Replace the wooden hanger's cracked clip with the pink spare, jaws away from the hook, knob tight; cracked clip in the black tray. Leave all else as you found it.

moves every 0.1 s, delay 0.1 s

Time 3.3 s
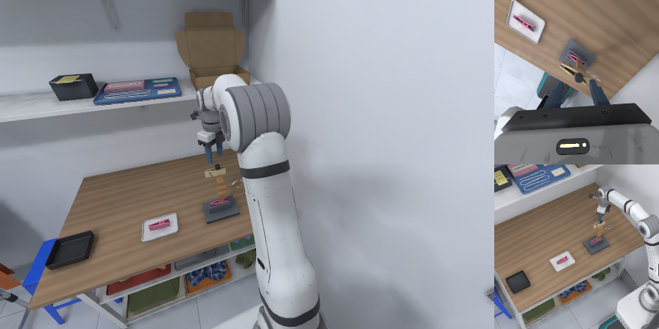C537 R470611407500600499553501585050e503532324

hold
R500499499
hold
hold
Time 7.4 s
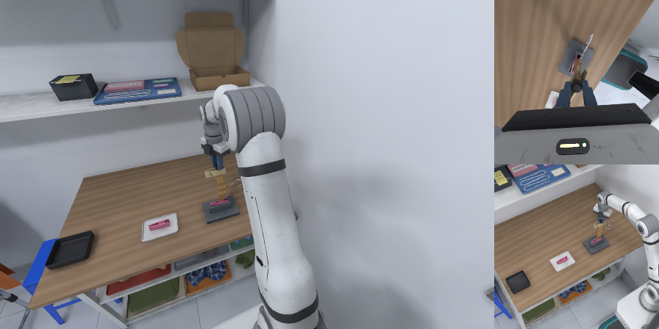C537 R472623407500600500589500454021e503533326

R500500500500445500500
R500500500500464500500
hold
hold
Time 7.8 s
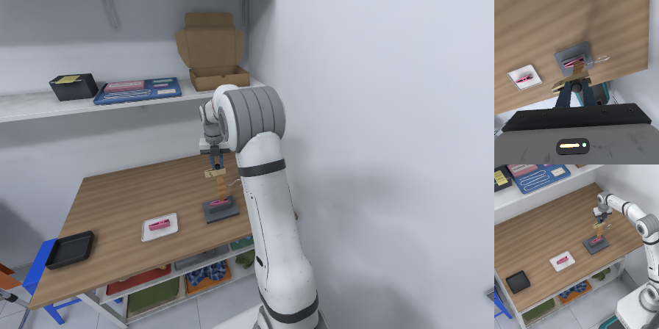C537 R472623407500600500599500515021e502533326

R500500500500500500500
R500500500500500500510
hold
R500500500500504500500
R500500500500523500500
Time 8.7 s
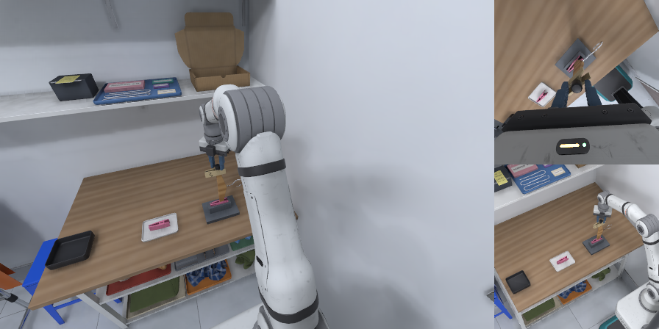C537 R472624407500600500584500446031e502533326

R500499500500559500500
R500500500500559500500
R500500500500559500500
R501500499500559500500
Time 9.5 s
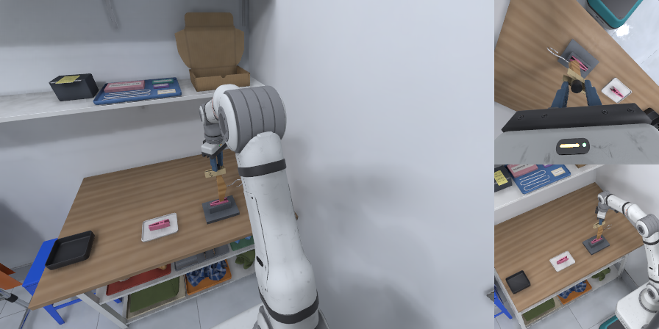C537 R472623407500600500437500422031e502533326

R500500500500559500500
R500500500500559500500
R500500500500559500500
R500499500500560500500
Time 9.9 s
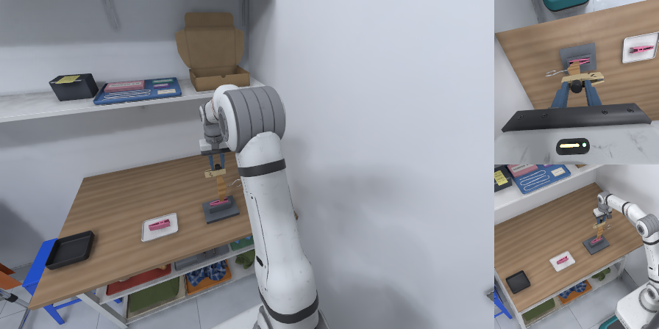C537 R472623407500600500400500494031e503533326

R500499500500560500500
R500500499500559500500
R500500500500559500500
R500500500500559500500
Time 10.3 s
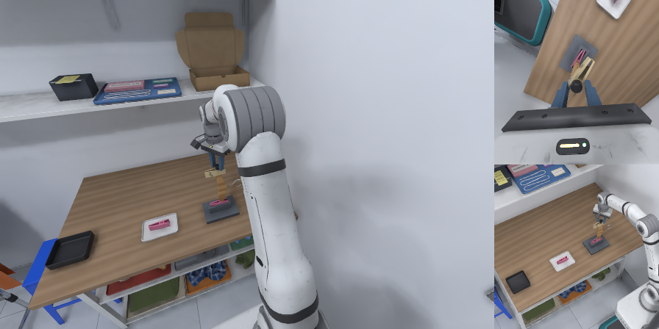C537 R472623407500600500429500571031e502533326

R500500500500559500500
R500500500500559500500
R500500500500559500500
R500499500500559500500
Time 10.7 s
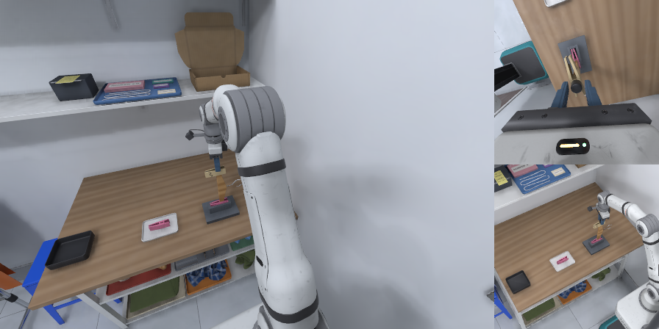C537 R472624407500600500515500599031e502534326

R500499499500559500500
R500499500500559500500
R500500500500555500469
R500500500500536500500
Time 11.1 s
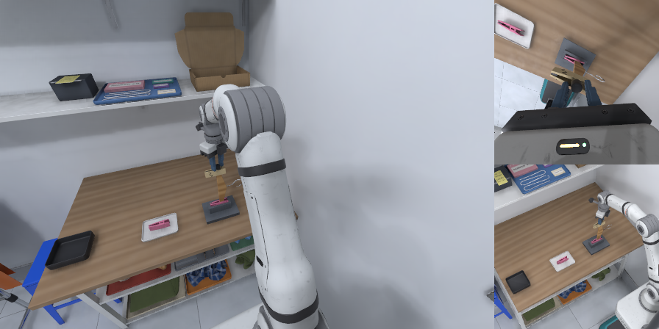C537 R472623407500600500576500565031e502533326

R501500500500511500500
R500500500500479500500
R500500500501455500500
R500500500501443500500
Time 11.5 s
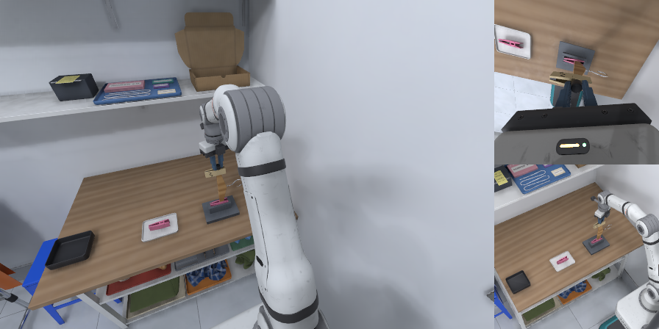C537 R472623407500600500564500577021e502533326

R500500500500441500500
R500500500500441500500
R500500500500441500500
R500500500500441500500
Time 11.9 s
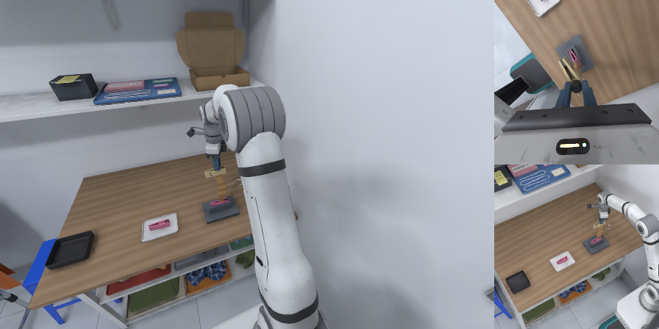C537 R472623407500600500485500599021e502533326

R500500500500441500500
R500500500501441500500
R500500500501440500500
R500500500500440500500
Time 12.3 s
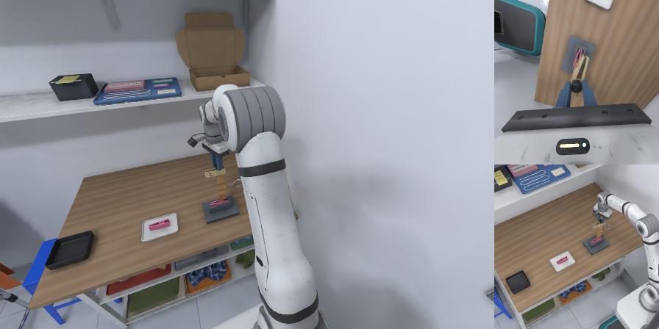C537 R472623407500600500417500555021e502533326

R500500500500441500500
R500500500500441501500
R500500500500441501500
R500500500500441500500
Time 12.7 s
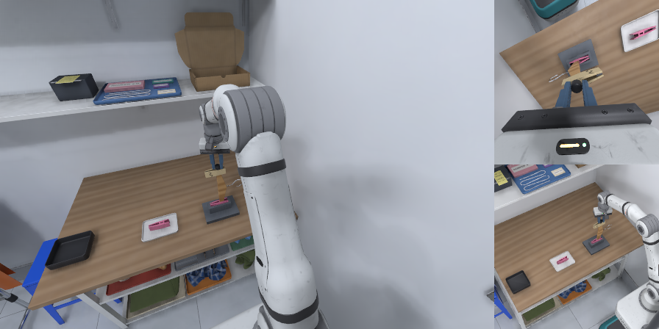C537 R472623407500600500403500475021e502533326

R500500500500441500500
R500500500500441500500
R500500500500441501500
R500500500500441501500
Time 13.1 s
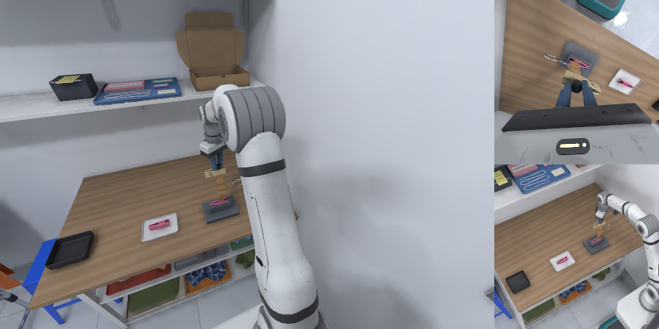C537 R472623407500600500454500411021e502533326

R500500500500441500500
R500500500500441500500
R500500500500441500500
R500500499500441500500
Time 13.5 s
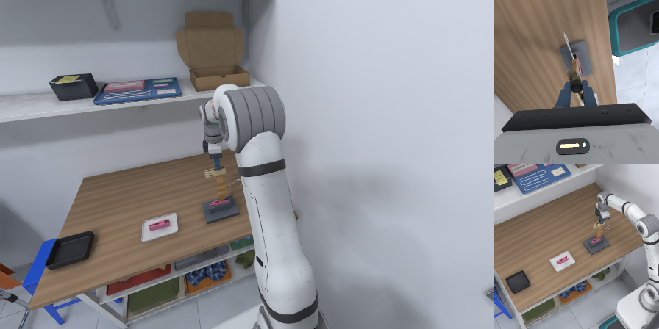C537 R472623407500600500535500406021e502533326

R500500499501440500500
R500500500500440500500
R500500500500441500500
R500500500500441500500
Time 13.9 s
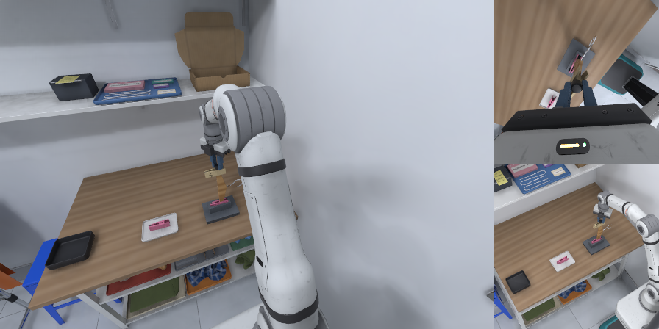C537 R472623407500600500593500463021e502533326

R500500500500445501500
R500500500500464500500
hold
hold
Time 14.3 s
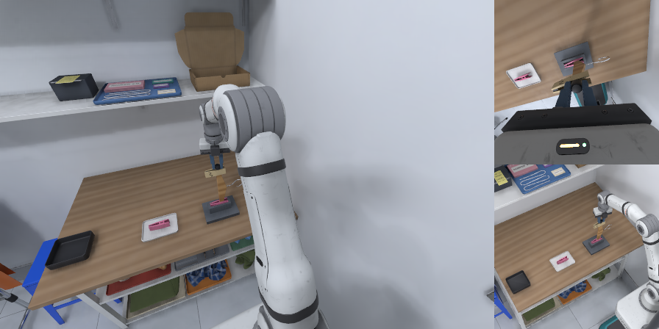C537 R472623407500600500599500515021e502533326

R500500500500500501500
hold
hold
R500500500500500500510
R500500500500504500500
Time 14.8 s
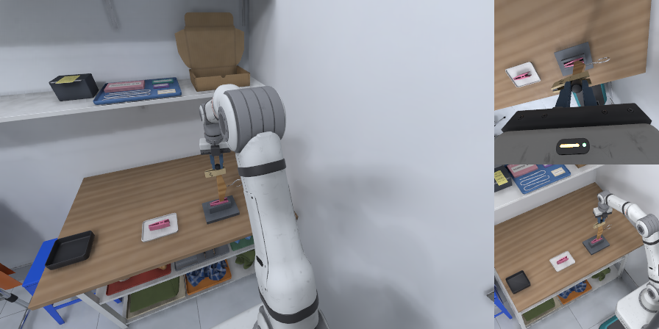C537 R472623407500600500599500515021e502533326

R500500500500523500500
R500500500500545500500
R500500500500557500500
R500500500500559500500
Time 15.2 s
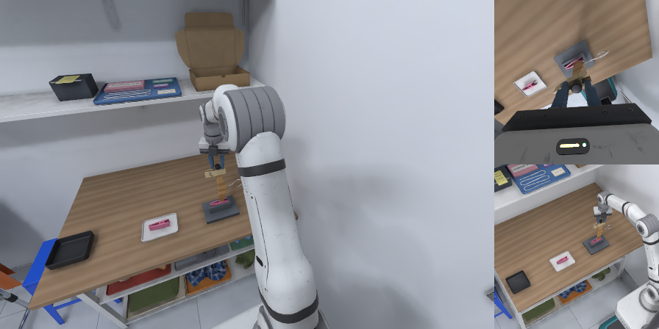C537 R472623407500600500597500474031e502533326

R500500499500559500500
R500499499500559500500
R500499500500559500500
R500500500500559500500
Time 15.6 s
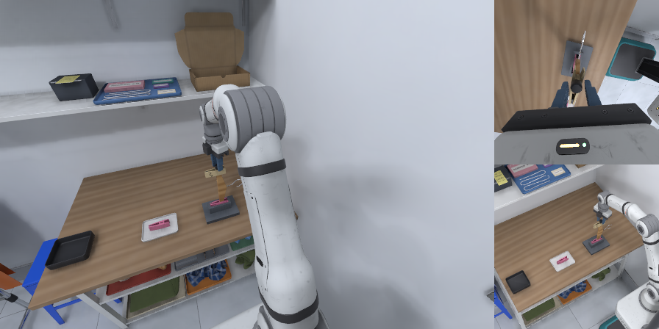C537 R472623407500600500545500411031e503533326

R500500500500559500500
R500500500500559500500
R500500500500559500500
R501500500499559500500
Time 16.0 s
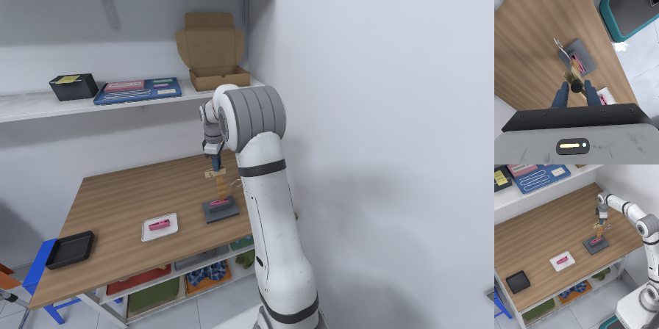C537 R472623407500600500464500407031e503533326

R500500500499559500500
R500499500500559500500
R500500499500559500500
R500499499500559500500
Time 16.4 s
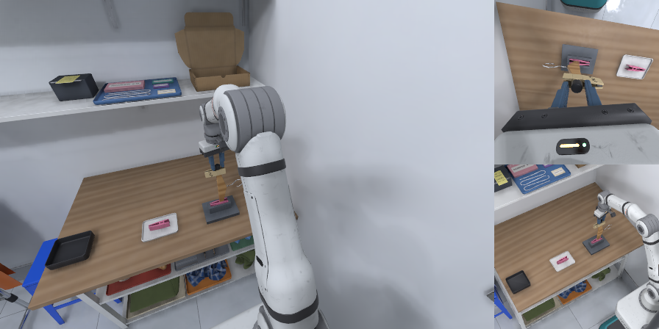C537 R472623407500600500407500464031e503533326

R500500500500559500500
R500500500500559500500
R500500500500559500500
R500500500500559500500
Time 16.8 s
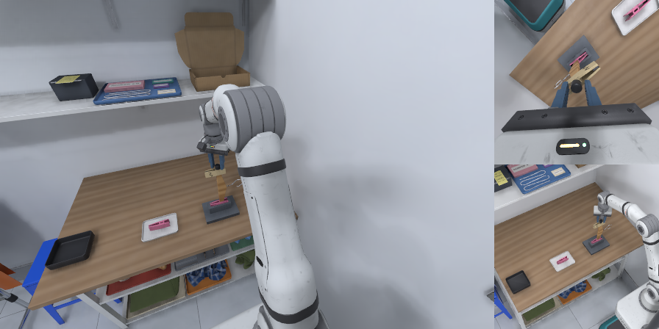C537 R472623407500600500411500545031e503533326

R500500500500559500500
R500500500500559501500
R501499500500559501500
R501499500500559500500
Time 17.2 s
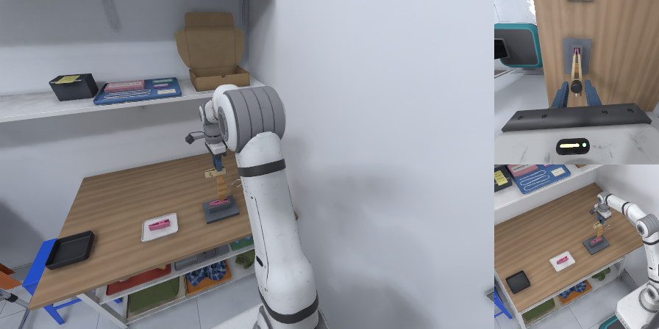C537 R472623407500600500474500596031e503533326

R500500500500560500500
R499500500500559500500
R500500499500559500500
R500500499500555500469
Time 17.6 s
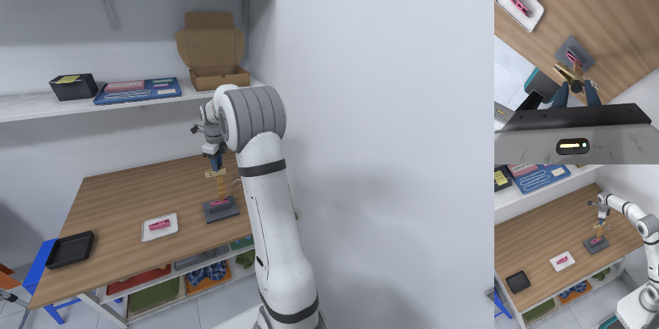C537 R472623407500600500554500584031e503533326

R500500500500536500500
R500499500500511500500
R500500500500479500500
R500499500500455500500
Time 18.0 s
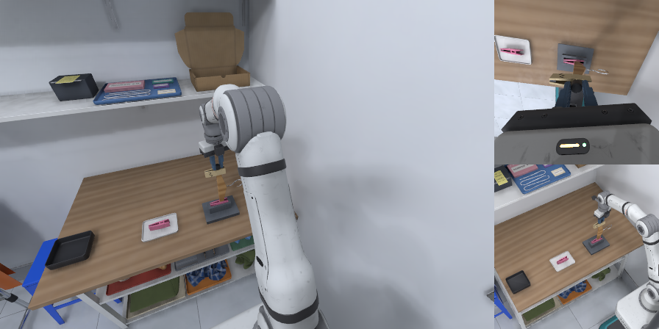C537 R472623407500600500582500558021e503533326

R500499500500443500500
R500499500500441500500
R500499500500441500500
R500499500500441500500
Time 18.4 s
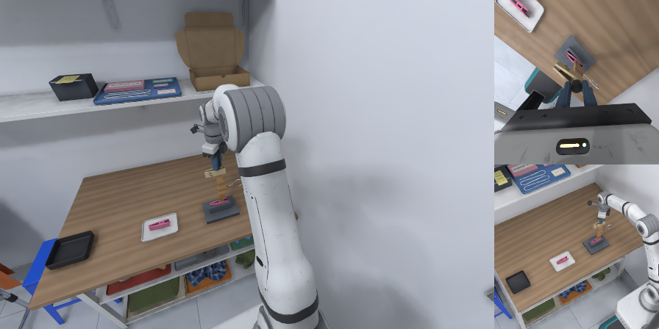C537 R472623407500600500506500600021e502533326

R500499500500441500500
R500499500500441500500
R500499500501441500500
R500499500501441501500
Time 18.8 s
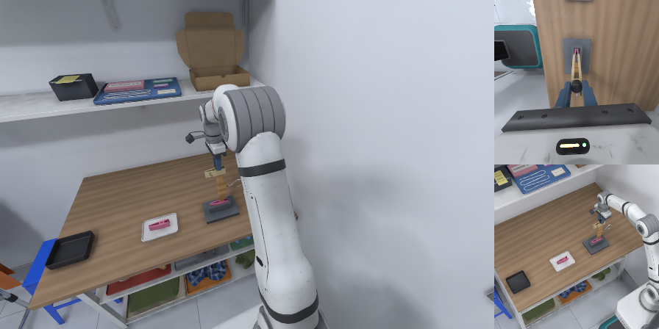C537 R472623407500600500438501578021e502533326

R500499500500441501500
R500500500500441500500
R500500500500440500500
R500499499501440500500
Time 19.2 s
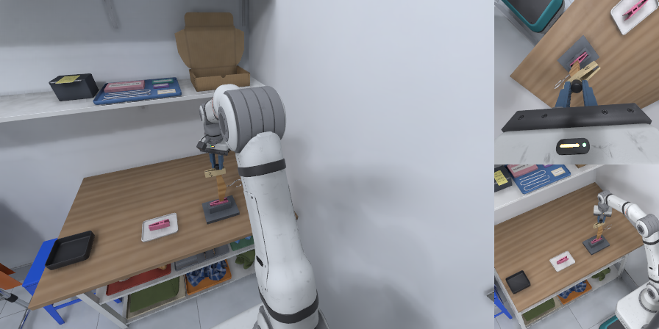C537 R472623407500600500400500506021e502533326

R501499500500441500500
R500499500500441500500
R500499500500441500500
R500499499501441500500
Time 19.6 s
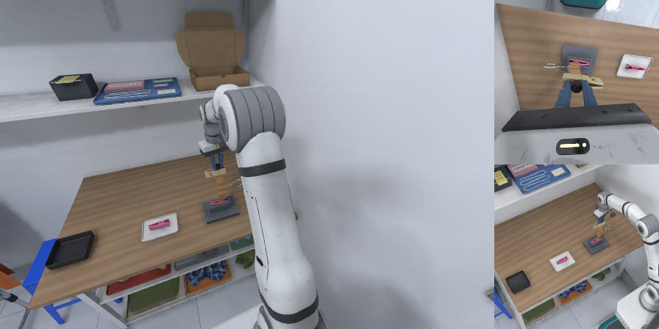C537 R472623407500600500429500430021e502533326

R500499499500441500500
R500499500500441500500
R500500500500441500500
R500500500500441500500
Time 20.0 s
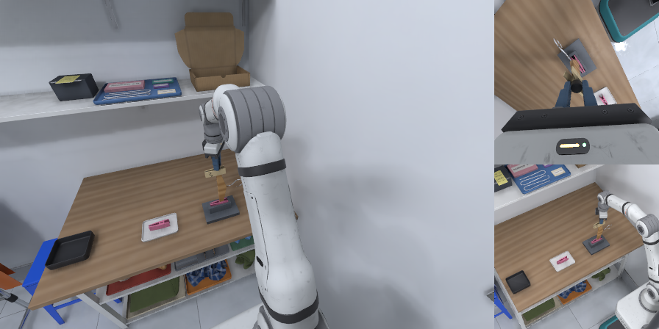C537 R472623407500600500504500400021e503533326

R500499500500441500500
R500499500500441500500
R501499500500441501500
R501499499500440501500
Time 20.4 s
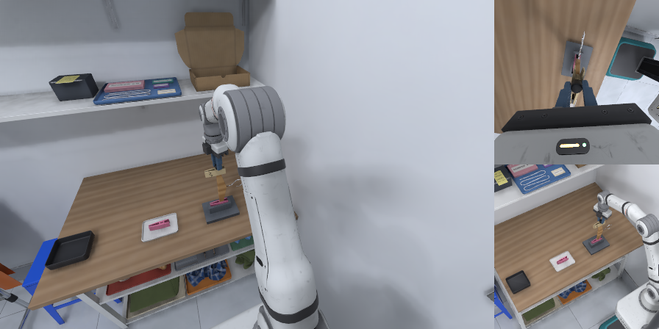C537 R472623407500600500577500436021e503533326

R500500500500440500500
R500500500501445500500
R500500500500464500500
hold
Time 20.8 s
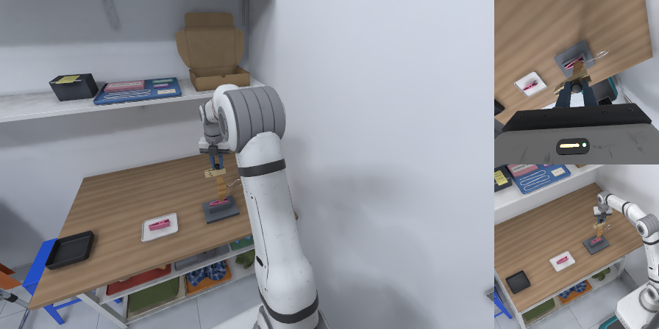C537 R472623407500600500600500510021e503533326

hold
hold
R500500499500500500510
R500500499500504500500
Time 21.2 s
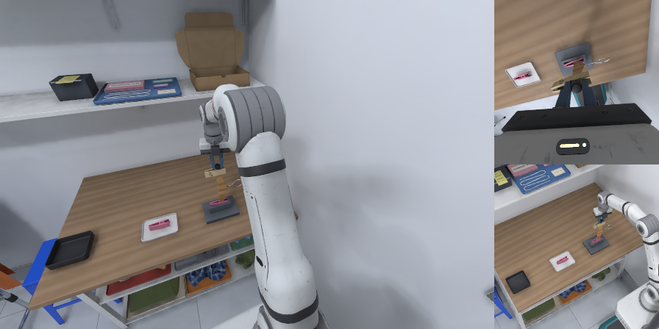C537 R472623407500600500599500515026e503533326

R500500500500523500500
R500499500500545500500
R500499500500557500500
R500500500500559500500
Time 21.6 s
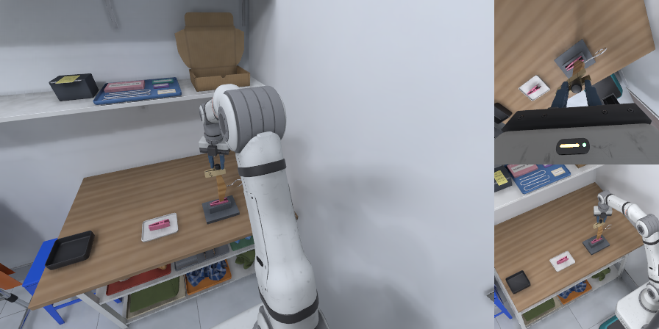C537 R472623407500600500593500464031e503533326

R500500500500559500500
R500500500500559500500
R500499500500559500500
R500500500500559500500
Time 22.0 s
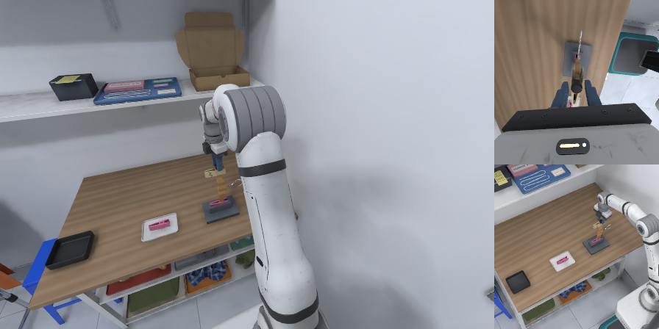C537 R472623407500600500536500407031e503533326

R500500500499559500500
R500500499499559500500
R501500500500559500500
R501500500500559500500
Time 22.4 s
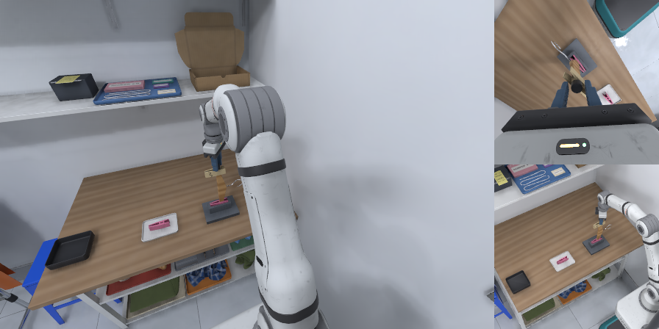C537 R472623407500600500455500411031e503533326

R500499500500559500500
R500499500500559500500
R500500499500559500500
R500500499500559500500
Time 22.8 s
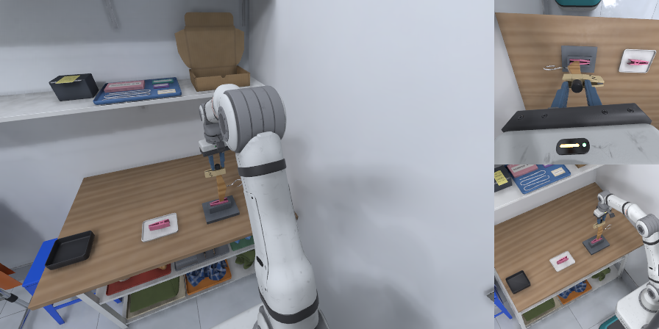C537 R472623407500600500404500474031e503533326

R500500500500559500500
R500500500500559500500
R500500500500560501500
R500500500500560501500
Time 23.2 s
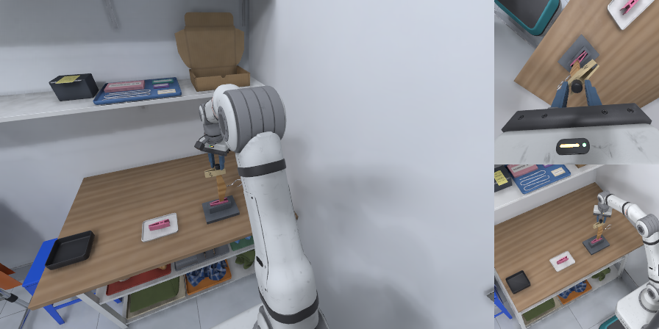C537 R472623407500600500416500554031e503533326

R500499500500559500500
R500500500499559500500
R500500500500559500500
R500500500500559500500
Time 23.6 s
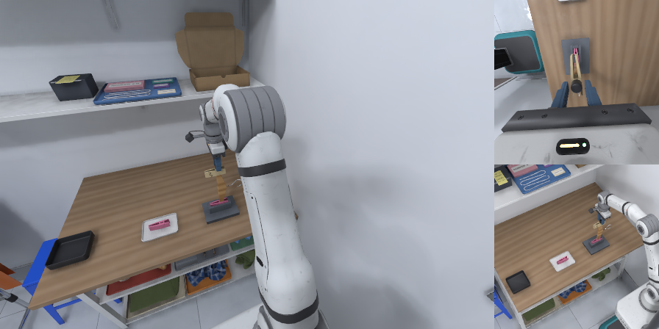C537 R472623407500600500484500599031e503533326

R500499499500559500500
R500499500500559500500
R500500500500559500500
R500500500500555500469
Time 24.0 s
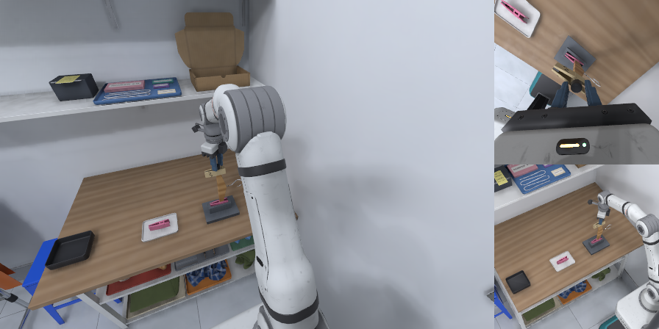C537 R472623407500600500563500578031e502533326

R500500500500536500500
R500500500500511500500
R500500500500479500500
R500500500500455500500
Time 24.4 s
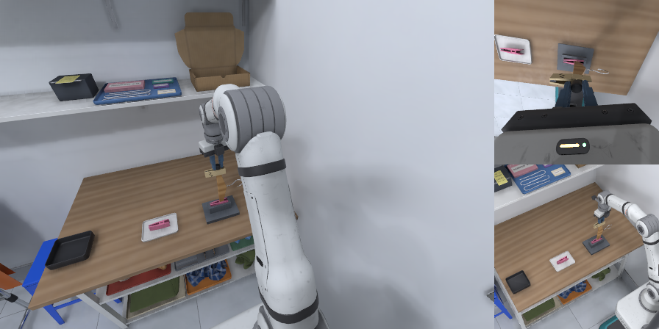C537 R472623407500600500577500564021e502533326

R500500500500443500500
R501500500500441500500
R501500500500441500500
R500500500500441500500
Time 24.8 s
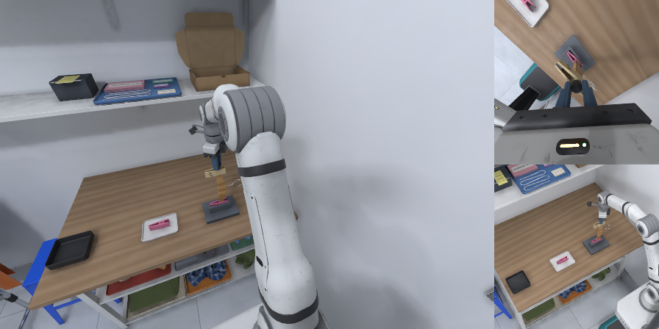C537 R472623407500600500506500600021e503533326

R500500500500441500500
R500500500500440500500
R500500500500440500500
R500500500500441500500
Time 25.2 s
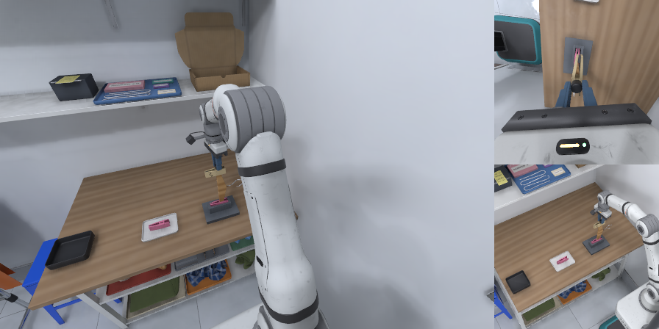C537 R472623407500600500430500571021e502533326

R500500500500441500500
R500500500500441500500
R501500500500441500500
R500500500501441500500
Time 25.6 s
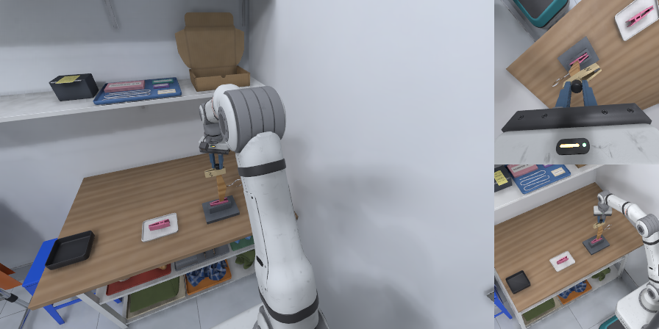C537 R472623407500600500400500496021e502533326

R500500500501441500500
R500500500500441500500
R500500500500441500500
R500500500500441500500
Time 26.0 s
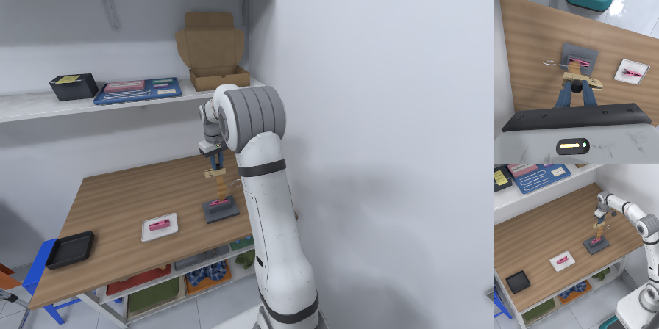C537 R472623407500600500445500417021e502533326

R500500500500441500500
R500500500500441500500
R501500500500440500500
R501500500500440500500
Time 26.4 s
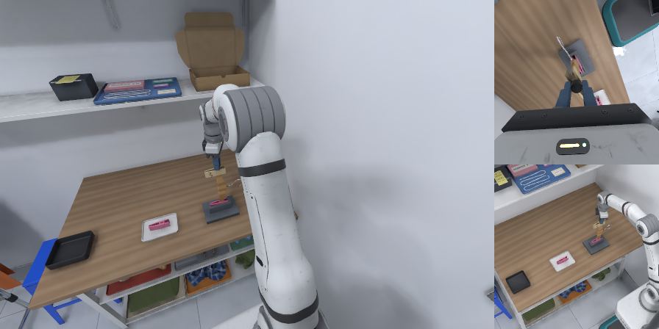C537 R472623407500600500515500401021e502533326

R500500500500441500500
R500500500500441500500
R500500499500441500500
R500500500500441500500
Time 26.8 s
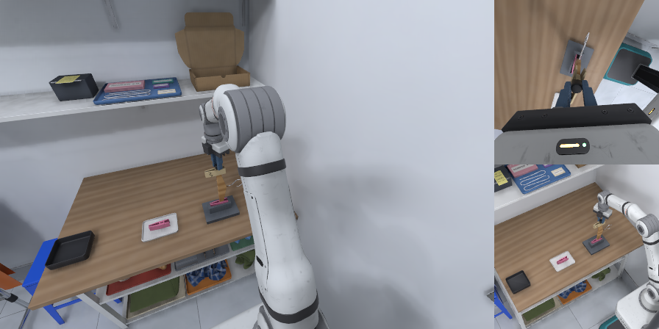C537 R472623407500600500583500445021e503533326

R500500500500441500500
R500500500500445500500
R501500500500464501500
R501500500500485501500
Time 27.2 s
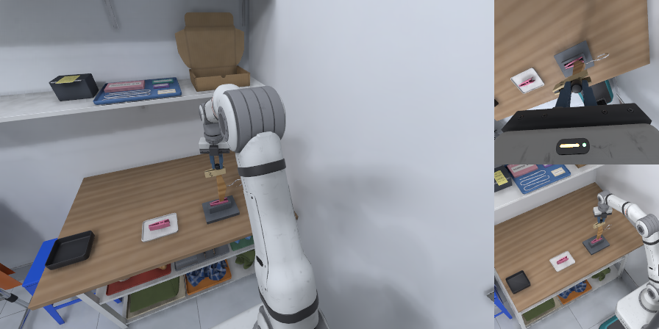C537 R472623407500600500599500513021e503533326

R500500500
hold
hold
hold
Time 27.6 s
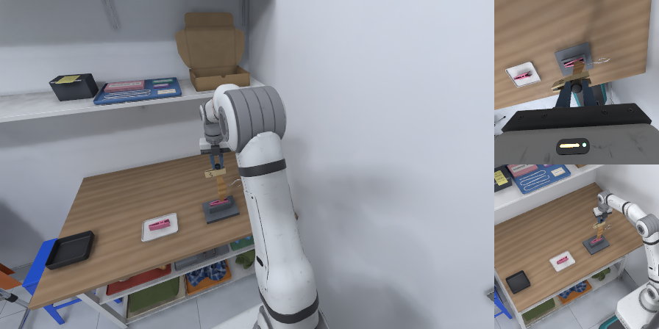C537 R472623407500600500599500516021e503533326

R500500500500500500510
R500500500500504500500
R500500500500524500500
R500500500500545500500
R500499499500556500500
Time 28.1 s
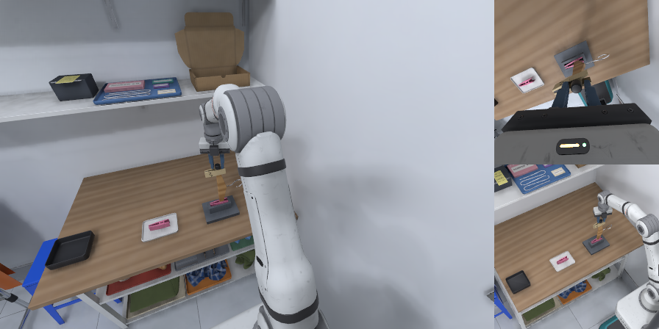C537 R472623407500600500599500484031e502533326

R500499499500559500500
R500500500500559500500
R500500500500559500500
R500500500500559500500
